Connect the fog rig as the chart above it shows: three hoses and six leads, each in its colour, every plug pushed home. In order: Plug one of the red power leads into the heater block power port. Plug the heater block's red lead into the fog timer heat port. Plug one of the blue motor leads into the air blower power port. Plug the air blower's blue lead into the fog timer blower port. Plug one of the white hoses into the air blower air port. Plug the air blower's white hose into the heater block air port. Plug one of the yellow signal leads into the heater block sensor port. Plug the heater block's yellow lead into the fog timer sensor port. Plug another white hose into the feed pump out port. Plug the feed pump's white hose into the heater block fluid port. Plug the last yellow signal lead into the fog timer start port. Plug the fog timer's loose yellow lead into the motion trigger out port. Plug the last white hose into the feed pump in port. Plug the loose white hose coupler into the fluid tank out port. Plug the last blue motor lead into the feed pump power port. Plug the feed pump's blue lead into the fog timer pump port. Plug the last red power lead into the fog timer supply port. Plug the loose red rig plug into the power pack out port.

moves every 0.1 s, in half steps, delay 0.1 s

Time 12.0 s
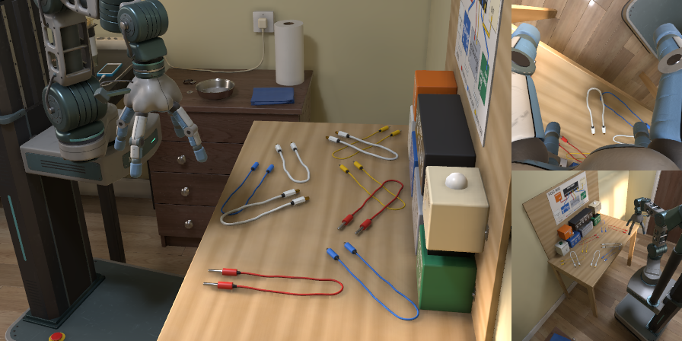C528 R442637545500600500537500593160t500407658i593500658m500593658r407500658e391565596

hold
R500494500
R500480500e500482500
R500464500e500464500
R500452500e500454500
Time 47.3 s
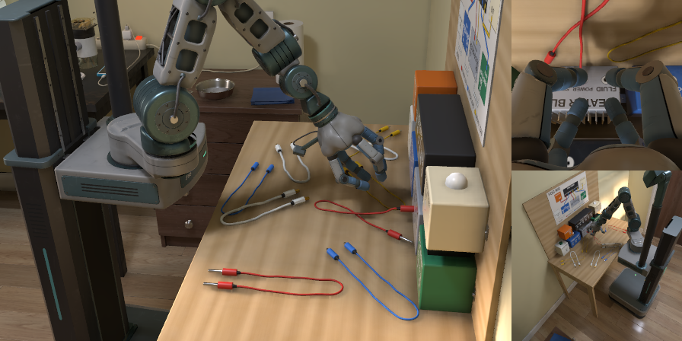C528 R552665558559580488569457558038t500471657i528500658m500528658r471500657e472555557

hold
R501494498
R502488494500504500500
R502484484499518496500
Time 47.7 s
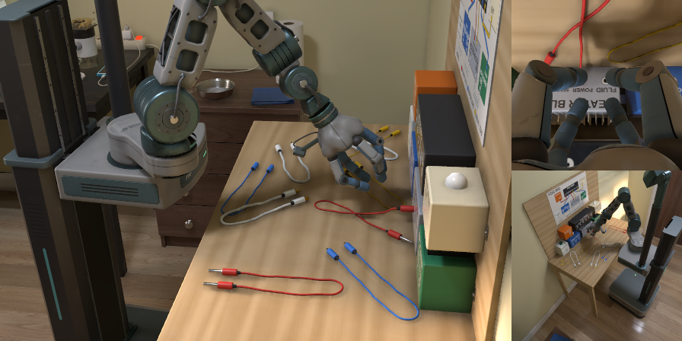C528 R552664558559580488569457558038t500471657i528500658m500528658r471500657e472555557

R505486472498532493500
R507496465496544493500
R509504459494552490500
R510512455493554488500
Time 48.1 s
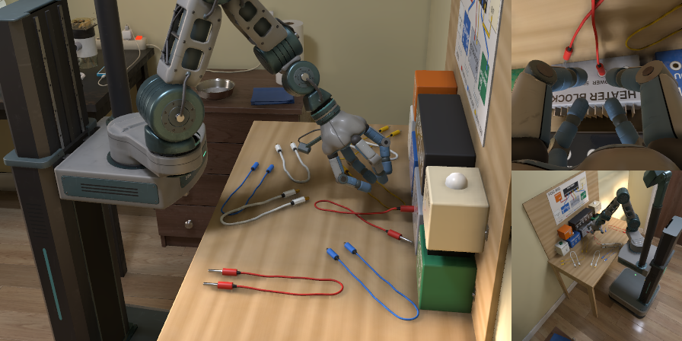C528 R553662551558577472580455540038t500471657i528500658m500528658r471500657e473555560

R512520454492552490500
R514534454494542492500
R515542460495528495500e558546524
R511534474497514497500
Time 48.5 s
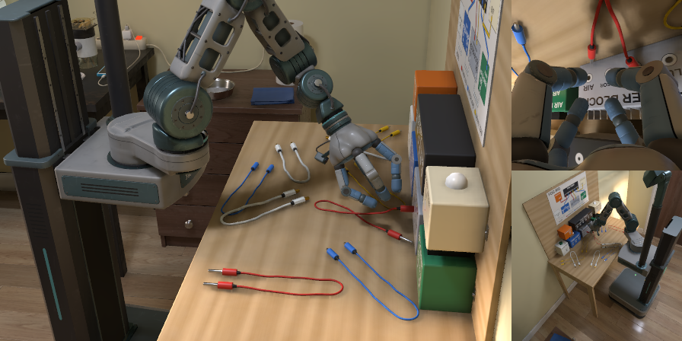C528 R556668541549572451586450514038t500471657i528500658m500528658r471500657e486562569

R506522487
R503510497
hold
hold
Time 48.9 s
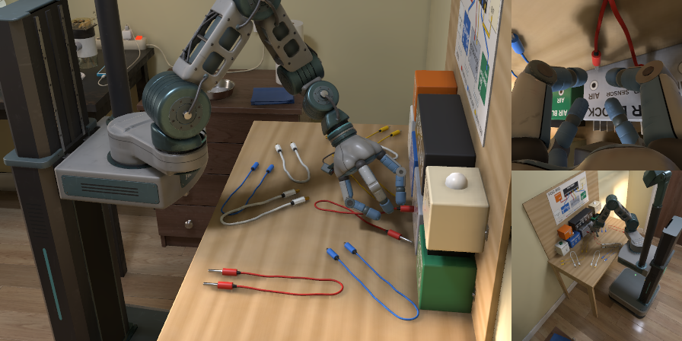C528 R557672539548571448586450511038t500471657i528500658m500528658r471500657e492566570

R503506495t500501500i499500500m500499500r501500500
R509516490498500499500t500507497i489500496m500489496r511500496
R512528485493498494500t500503500i497500500m500497500r503500500
R514536485490496491500t500509496i486500494m500486494r513500494
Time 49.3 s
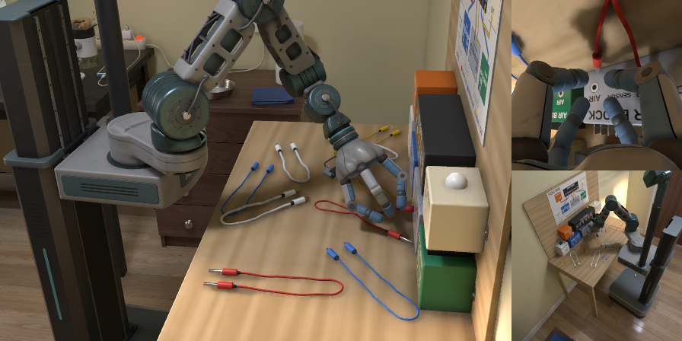C528 R558674537548570447585449511029t500475656i523500656m500523656r476500656e493568570

R509532488493498494500t500497501i502500501m500502501r497500501
R504524493t500498502i504500502m500504502r496500502
R501520498
R499520502t500499501i505500502
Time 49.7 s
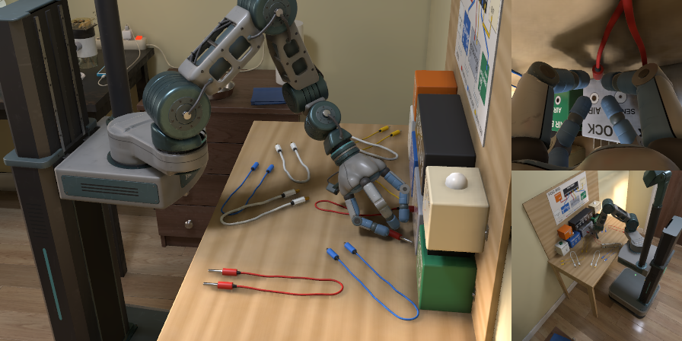C528 R560680535551566445583447514029t500475657i522500656m500523656r476500656e499575573

R499518502i504500502
R500514500t500506500i496500501m500495500r505500500
R500514500t500504500i497500500m500496500r504500500
Rt500511495i482500491m500480491r520500491
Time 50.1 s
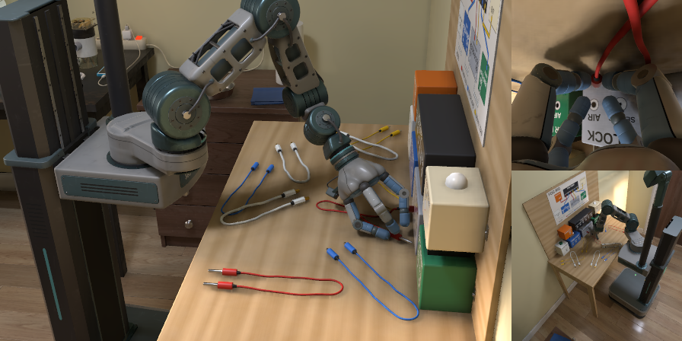C528 R560683535552566445583447515024t500480657i520500657m500523657r477500657e501577574

R501512498t500522486i466500477m500464476r536500477
R501512498t500530480i456500465m500458466r542500467
R500510500t500528481i458500466m500468473r531500473
R500512500t500527482r530500474
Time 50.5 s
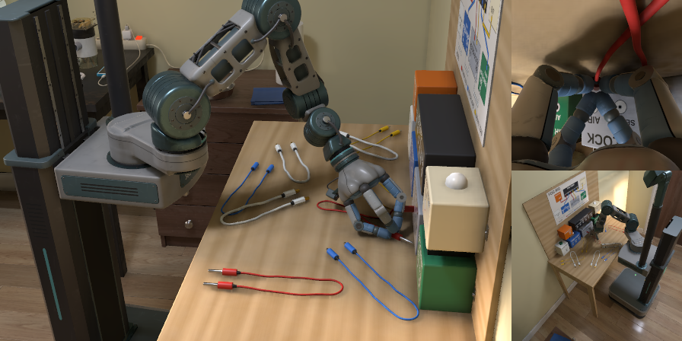C528 R560683535552566445583446515006t500483655i516500655m500508651r491500651e501578574

Ri459500467m500470474
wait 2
R496500499
R494490500
R492482500
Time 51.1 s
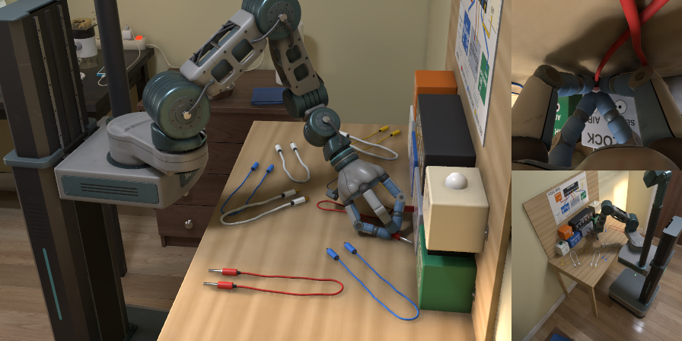C528 R560683535552566445583447514006t500483655i516500655m500508651r491500651e501577574

R489474503t500523486i464500474m500475481r525500481
R481458509500496500500t500518490i471500481m500482487r519500487
R471440515500490500500t500513494i478500487m500489493r511500493
R464422528500480500500
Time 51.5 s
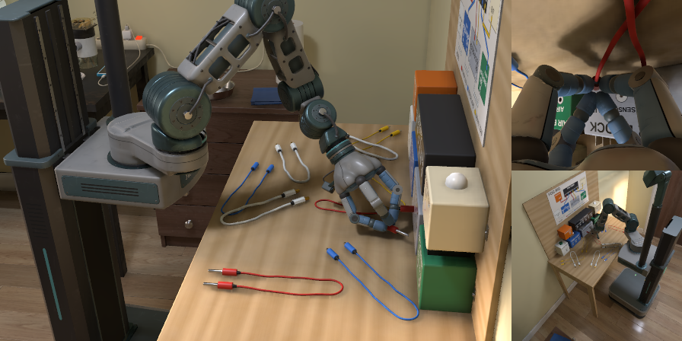C528 R557678536552566446583447515006t500483655i517500655m500508651r491500651e496572573

R462414540500470500500t500516491i473500483m500484489r516500489e394434461
R465410546498460499500t500520488i469500479m500479485r521500485e375438442
R468410549500454500500t500523486i465500475m500475481r525500481e366450427
R481412555500448500500t500525484i462500471m500472478r528500478e372464422
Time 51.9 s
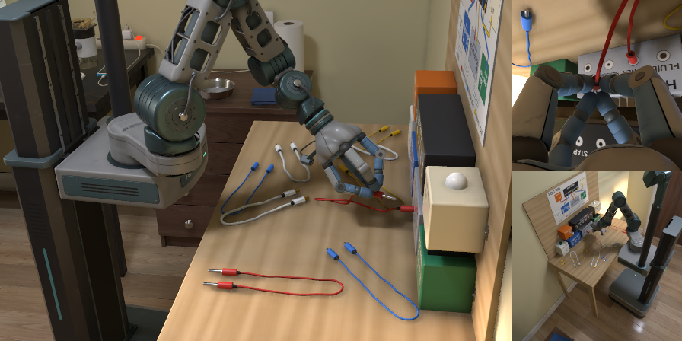C528 R550660544563566458578447533007t500482655i517500655m500508651r490500652e475558565

R497414557500448500500t500527481i459500466m500469473r531500473e391472429
R527426545500458500500t500527482r531500474
R552446530500472500500m500470474
R557470513500484500500
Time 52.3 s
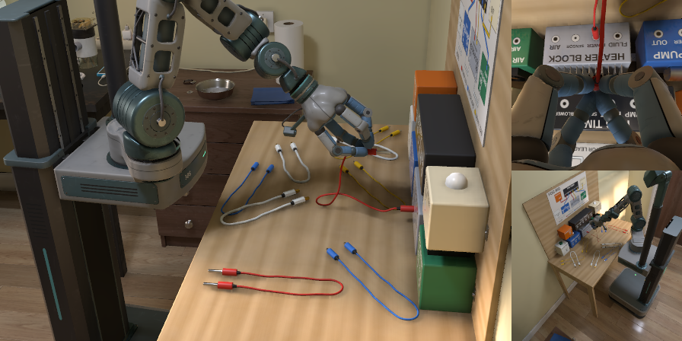C528 R549642555573566481562447557005t500483654i516500655m500507651r491500651e453552552

R543486501t500525484i461500470m500472477r528500477
R528494497i461500469m500471476r529500476
R515498498m500472477r528500477
R506500500t500520488i467500477m500478483r522500483
